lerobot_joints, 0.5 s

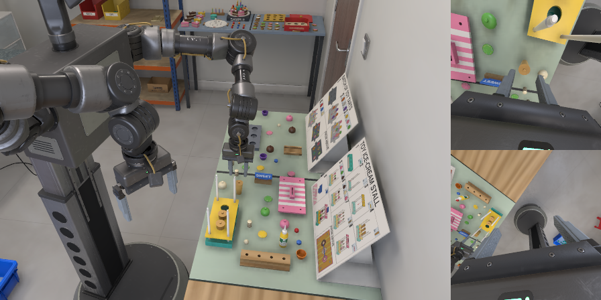R joints 139 36 -126 129 -62 27 -154, 416 -260 436, 0 0 -100, -47 -88 0, 110. L joints 85 30 -117 104 -62 -11 82, 466 228 119, 0 0 -100, -99 -17 0, 44. Torso joints 858. Base. Camera 768 -727 1019, -27 74 -62, 94 33 -2
{"right_j1.pos": 139.2, "right_j2.pos": 35.7, "right_j3.pos": -126.3, "right_j4.pos": 129.2, "right_j5.pos": -62.4, "right_j6.pos": 27.3, "right_j7.pos": -154.3, "right_grip.pos": 100, "left_j1.pos": 84.9, "left_j2.pos": 29.8, "left_j3.pos": -117.5, "left_j4.pos": 103.7, "left_j5.pos": -61.6, "left_j6.pos": -11.0, "left_j7.pos": 81.6, "left_grip.pos": 40, "t1.pos": 857.6, "forward.pos": 0.0, "left.pos": 0.0, "turn_left.pos": 0.0}

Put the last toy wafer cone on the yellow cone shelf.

{"right_j1.pos": 139.2, "right_j2.pos": 35.6, "right_j3.pos": -126.2, "right_j4.pos": 129.2, "right_j5.pos": -62.4, "right_j6.pos": 27.3, "right_j7.pos": -154.2, "right_grip.pos": 100, "left_j1.pos": 82.1, "left_j2.pos": 30.4, "left_j3.pos": -118.1, "left_j4.pos": 100.9, "left_j5.pos": -59.4, "left_j6.pos": -12.5, "left_j7.pos": 78.6, "left_grip.pos": 40, "t1.pos": 857.6, "forward.pos": 0.0, "left.pos": 0.0, "turn_left.pos": 0.0}
